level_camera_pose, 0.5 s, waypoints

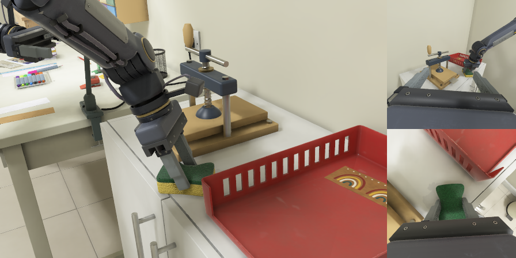R -38 369 611, 35 93 -8, -22 0 -97, 51. L -298 185 878, 92 7 -38, -38 1 -92, 110. Camera 396, -3 42 91, 100 7 0
R490592403535593492478500403051 L426546469592507462462501408110

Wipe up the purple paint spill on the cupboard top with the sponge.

R498593405534594492478500403050 L426546470592507462462501408110
